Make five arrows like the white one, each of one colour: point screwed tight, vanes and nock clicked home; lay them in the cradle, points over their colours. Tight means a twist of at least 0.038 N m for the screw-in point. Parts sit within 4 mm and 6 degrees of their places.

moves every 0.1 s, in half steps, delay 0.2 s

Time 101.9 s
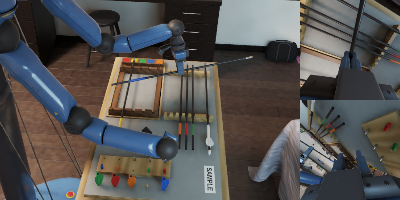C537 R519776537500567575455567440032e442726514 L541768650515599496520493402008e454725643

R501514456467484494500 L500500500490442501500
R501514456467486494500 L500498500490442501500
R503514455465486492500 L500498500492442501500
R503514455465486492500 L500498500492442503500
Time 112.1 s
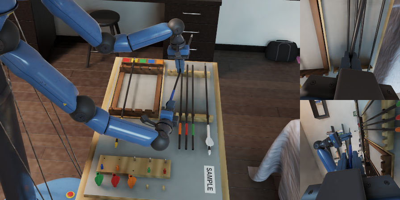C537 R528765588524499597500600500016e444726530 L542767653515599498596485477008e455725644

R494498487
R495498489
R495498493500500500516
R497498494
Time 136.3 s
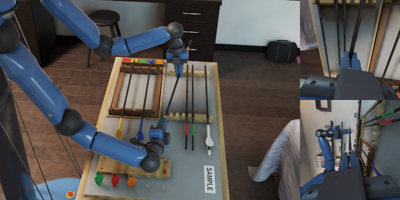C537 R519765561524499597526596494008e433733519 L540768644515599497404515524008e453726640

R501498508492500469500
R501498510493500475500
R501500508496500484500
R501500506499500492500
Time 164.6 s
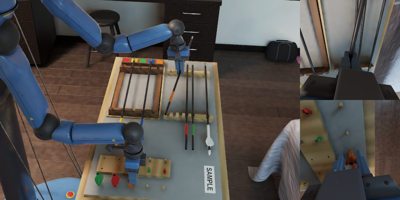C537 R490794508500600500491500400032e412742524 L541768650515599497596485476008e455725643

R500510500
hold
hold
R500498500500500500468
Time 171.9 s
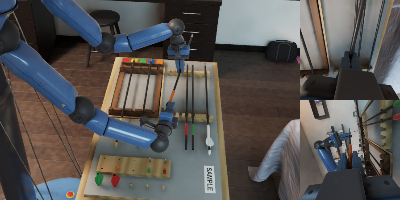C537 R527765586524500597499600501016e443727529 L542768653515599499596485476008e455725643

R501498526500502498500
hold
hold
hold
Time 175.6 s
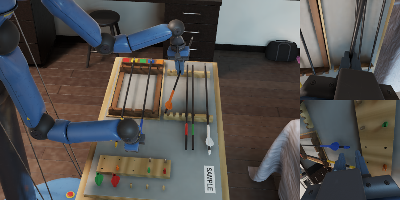C537 R491783543511584554490555417028e406743525 L541768650515599497596485476008e455725643

R459518462462496506500
R458518465462496506500
R462516466464496506500
R466514470468498506500
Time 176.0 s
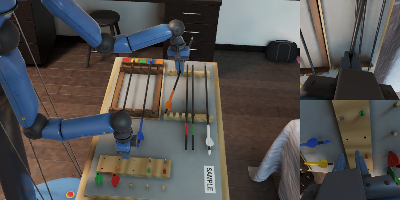C537 R481788534505597525490526404028e400745527 L541768650515599497596485476008e455725643

R475510477478498505500
R486504487488498501500
R493502495494500501500
hold
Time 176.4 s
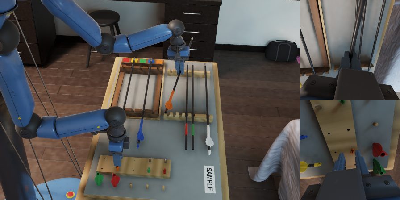C537 R474790528501600504491504400028e395745528 L541768650515599497596485476008e455725643

hold
hold
R500506500
R502514500
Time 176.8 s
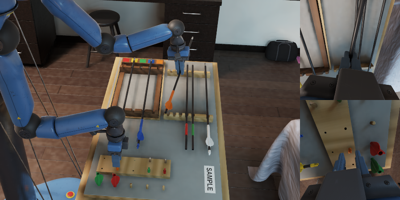C537 R473791527500600500491500400028e394745528 L541768650515599497596485476008e455725643

R502524500
R500530502
R500530502
R500524500
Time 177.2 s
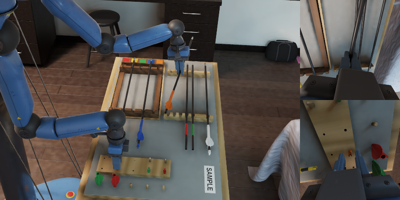C537 R473794527500600500491500400028e394745528 L541768650515599497596485476008e455725643

R500514500
R500506500
hold
hold
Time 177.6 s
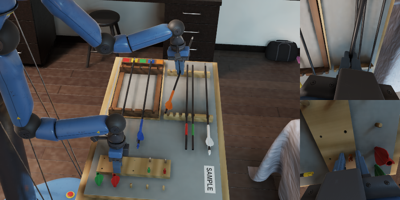C537 R473799527500600500491500400028e394745528 L541768650515599497596485476008e455725643

R498500500500500500472
hold
hold
hold
hold
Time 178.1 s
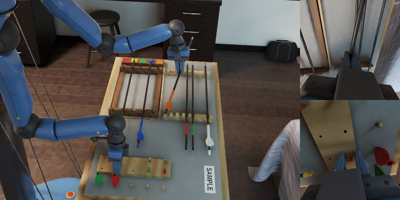C537 R473800527500600500491500400028e393745528 L541768650515599497596485476008e455725643

R500500500
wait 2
R500494500
R500486500
R502476502502500500500
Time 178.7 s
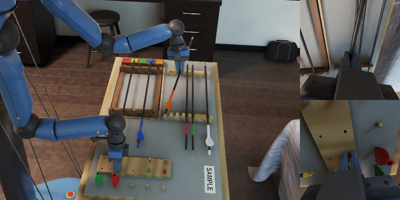C537 R473800527500600500491500400009e393745528 L541768650515599497596485476008e455725643

R507468507508500499500
R518468516518500498500
R527474523526502495500
R534478528534504494500
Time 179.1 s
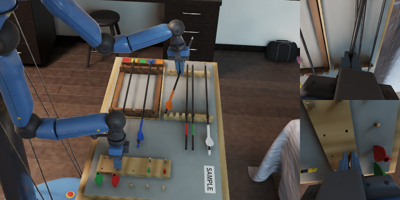C537 R474795528500600503491503400009e394745528 L541768650515599497596485476008e455725643

R536478532538504494500
R538478532538502494500
R536478532538502494500
R536476534538504494500
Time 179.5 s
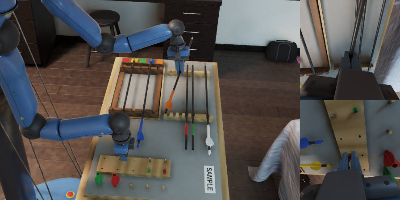C537 R481790534505596526490527404009e400745527 L541768650515599497596485476008e455725643

R538476532538504496500
R538476530538502496500
R536476530538502494500
R536474530536504494500
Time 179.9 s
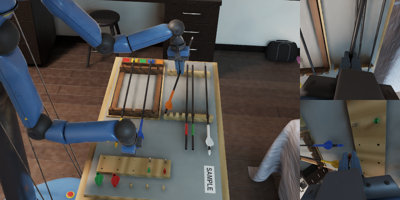C537 R490785541510585552490553416009e406744525 L541768650515599497596485476008e455725643

R538474530536504494500
R538474530538504494500
R536474530538504494500
R535472528538504494500
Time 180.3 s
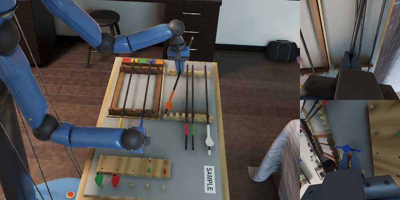C537 R498779548515566573491575434009e412742523 L541768650515599497596485476008e455725643

R535472528538504494500
R537472526538502494500
R537472526538502494500
R535472526538504494500
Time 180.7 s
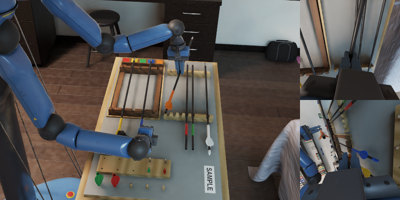C537 R506773554520542589494591459009e418740521 L541768650515599497596485476008e455725643

R535472526536504494500
R531474525532504496500
R527480523526502497500
R519488522516502496500
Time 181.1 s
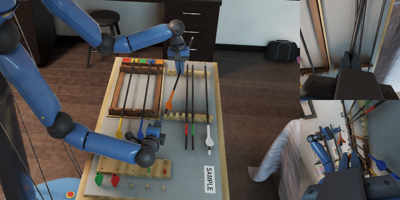C537 R515767560523514596498599486009e426736520 L541768650515599497596485476008e455725643

R510494519508502497500
R501498512502500500500
R498498504
hold
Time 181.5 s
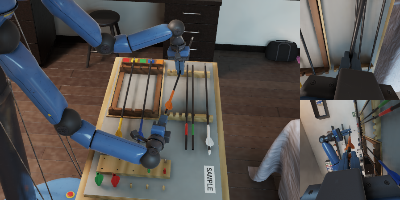C537 R519764565525500597500600500009e432734521 L541768650515599497596485476008e455725643

hold
R500500500
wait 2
R500498502
R501498506
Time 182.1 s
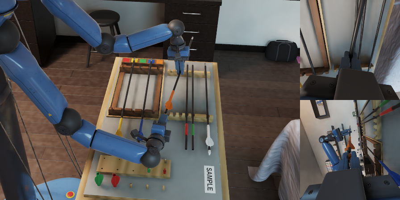C537 R519764565524500597500600500009e432734521 L541768650515599497596485476008e455725643

R501496508498500500500
R499496508
R499498506
R501500506
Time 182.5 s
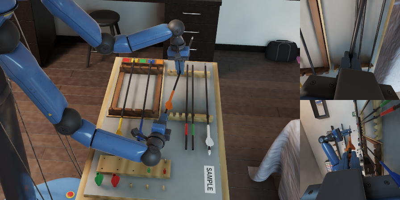C537 R520764566524501597500600499009e432734521 L541768650515599497596485476008e455725643

R503500508
R503500512
R502500516
R502500520500502500500
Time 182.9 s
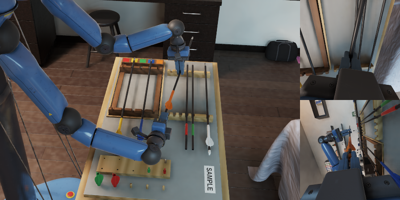C537 R520764568524501597500600499009e432734522 L541768650515599497596485476008e455725643

R505500522
R505498524
R505498522 L499500494498500500500
R502498518
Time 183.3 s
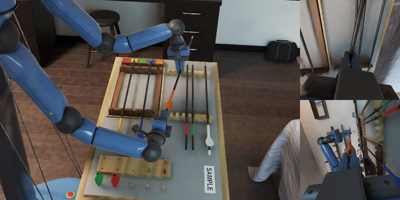C537 R521764571525501597500600499009e432734523 L541768651515599497596485476008e455725643

R499498510
R498498500 L496502484
R495498491
R494498487
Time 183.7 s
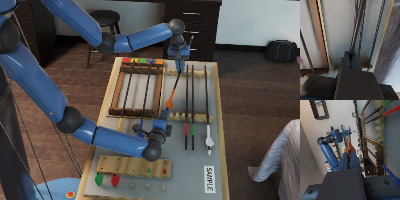C537 R521764572525501597500600499009e432734523 L542768652515599497596485476008e455725643

R497500490
R499500492
hold
hold
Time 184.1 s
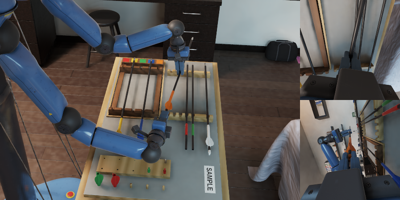C537 R520764570525501597500600499009e432734523 L541768650515599497596485476008e455725643

R498500496500500500517
hold
hold
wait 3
R500498496
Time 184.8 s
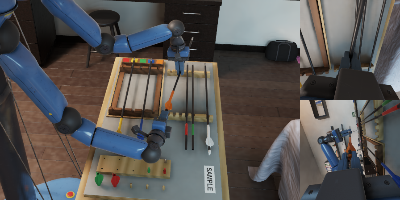C537 R520764570525501597500600499019e432734523 L541768650515599497596485476008e455725643

R499498488
R495500478498500500500
R490504469494500501500 L496500498
R488508463488498501500 L487506495500498500500
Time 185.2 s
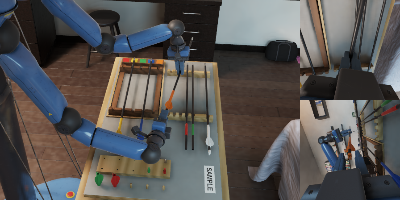C537 R520764568525501597500600499026e432734522 L541768650515599496596485476008e455725643

R488514469478498505500 L468520486500496500500
R487520477468498506500 L447534478502492500500
R488524481464496504500 L430546470502488500500
R488524483462496504500 L417554465500488500500
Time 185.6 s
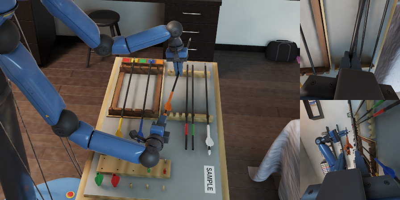C537 R518766561524511596498599489026e429735520 L538770649515599497596485478008e451728642

R488524485462496506500 L415558466500488500500
R488524485462496506500 L422558467500488500500
R490526483462498506500 L443556474500492502500
R490524481462498506500 L464556482500496502500
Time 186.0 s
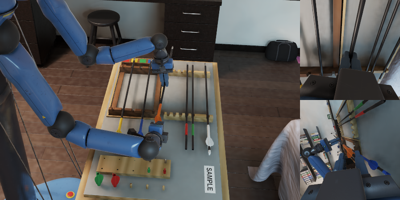C537 R515771558521535591495593465026e426737521 L523780643515599499598485486008e433738638

R490524481464496506500 L483550492
R490524481464496506500 L494540499
R490524481462496506500 L500526500
R488522481462496504500 L500516500
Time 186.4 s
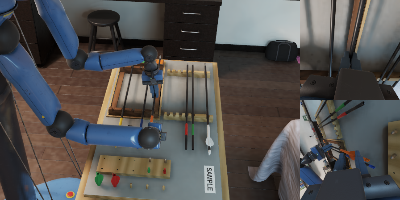C537 R513777553516563576491577437026e425737522 L512794638515599500599485491008e424742636

R488522479462496504500 L500506500
R487522477462498506500
R489520477462498506500 L500500500
R490520479462496506500 L500500500500500500511
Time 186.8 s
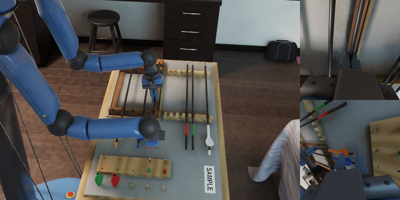C537 R511781549512581558490559420026e424738525 L512798638514599500599486491008e423742636

R490518479462496506500
R489518477462496506500
R487518477462496506500
R490516479464498504500
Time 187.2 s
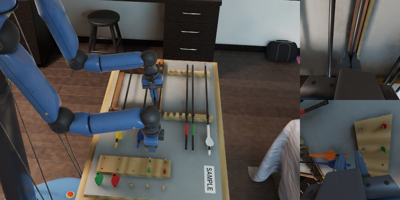C537 R508787544505595529490530405026e425737528 L512798638515599500599485491008e423742636

R492512483472498503500
R495508489482498504500
R497504494490500501500
hold
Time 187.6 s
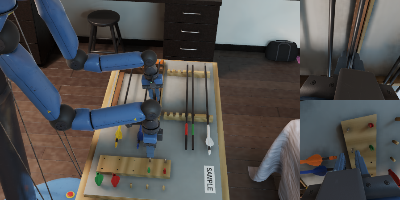C537 R506790539501600504491504400026e425737531 L512798638515599500599485491019e423742636

R498500500500500500500
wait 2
R500498500
L500498500
L498488500
L498476500
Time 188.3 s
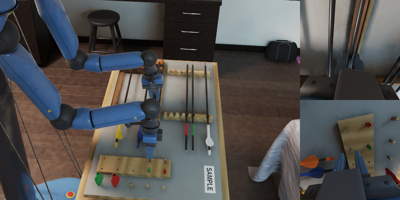C537 R505791539500600500491500400026e425737532 L512798638515599500599485491019e423742636

L502466500
L514458498
R500500500 L544468497
L574486495498500500500
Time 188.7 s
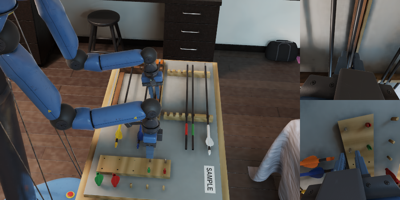C537 R505791539500600500491500400026e426737532 L512793638515599500599485491019e423742636

L594500495
L604506496
L604508496
L594506495
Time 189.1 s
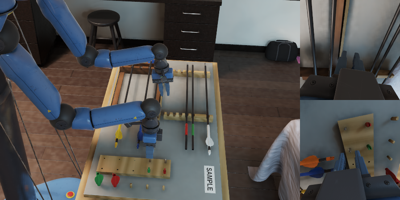C537 R505791539500600500491500400026e426737532 L526790637514599499599486491019e438736636

L568502496498500498500
L540500497
L518500500
hold
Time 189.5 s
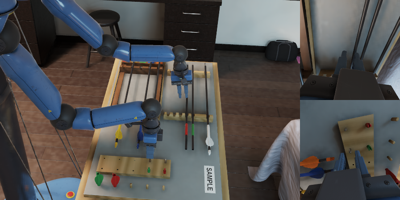C537 R505791539500600500491500400026e426737532 L546791636514599499599486491019e459722636

hold
hold
R500506500 L500508500
R500514500 L502516500
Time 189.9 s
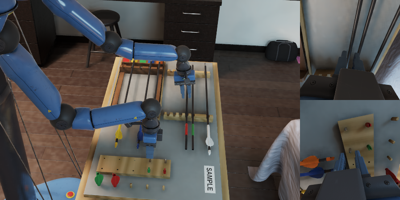C537 R505791539500600500491500400026e426737532 L549791636515599498599485491019e461719636

R502524500 L504526502
R502532500 L504532502
R500530500 L504532500
R500524500 L506524499
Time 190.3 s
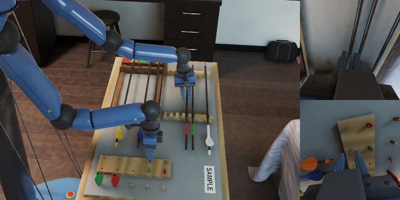C537 R505794539500600500491500400026e426737532 L549795636515599498599485491019e463718636

R500514498 L502512500
R500506498 L500502500
R498502500
hold
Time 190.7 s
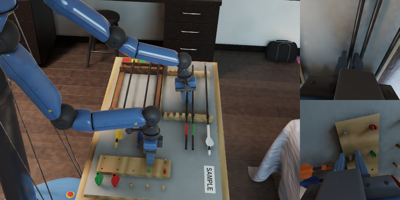C537 R506799538500600500491500400026e426737532 L550800636515599498599485491019e467714636

R500498500500500500474 L500500500500500500481
R500500500
L500500500
hold
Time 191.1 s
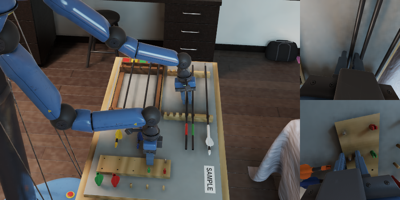C537 R505800538500600500491500400026e426737532 L550800636515599498599485491019e467713636

hold
hold
hold
hold
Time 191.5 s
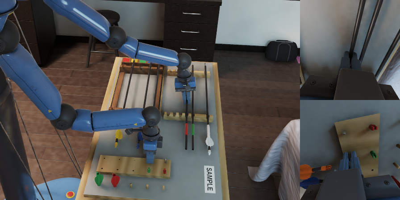C537 R505800538500600500491500400008e426737532 L550800636515599498599485491008e467713636

R500492500 L500492500
R500484500 L498482502
R500476502504500500500 L499468510
R500470504508500499500 L498454518502502500500
R503470508516500498500 L489438525502510500500
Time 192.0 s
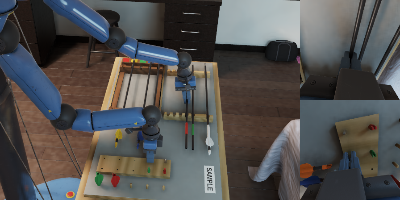C537 R506798538500600500491500400008e426737532 L550799636515599498599485491008e465715636

R505474511526502497500 L479428529500518500500
R508476515534504494500 L467418524502526500500
R508478517538504494500 L461412515502534500500
R510480517538502494500 L463424510502536502500
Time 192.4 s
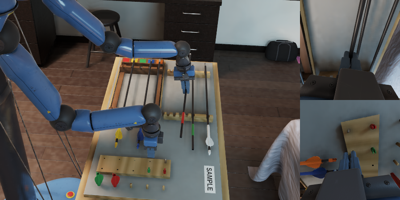C537 R506793540501600509491509401008e425737530 L549788640515599498598485486008e459721639

R510480517538502494500 L473444507504536502500
R510478517538504496500 L484470504506538499500
R510478517538504496500 L494488503506542499500
R510476515538502494500 L500496502508554499500
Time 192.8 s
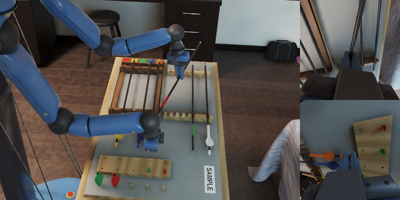C537 R509787544507592540490540409008e425738526 L540769644515599496590485459008e453726640

R508476515538502494500 L502498500510566499500
R510474515538504494500 L500500498512574499500
R510474515538504494500 L498500500512578497500
R508474513538502494500 L498500500512580497500
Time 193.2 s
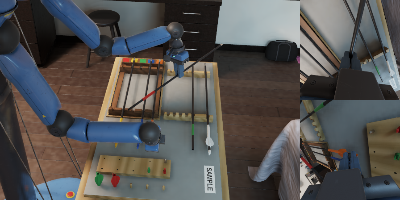C537 R511782548512576564491565424008e425737523 L540768644514599496565488425008e453726640

R508474513536502496500 L500498500512582497500
R510474513536504496500 L500498500512582497500
R510474513538504494500 L500500500512582499500
R509474511538504494500 L500500500512582499500
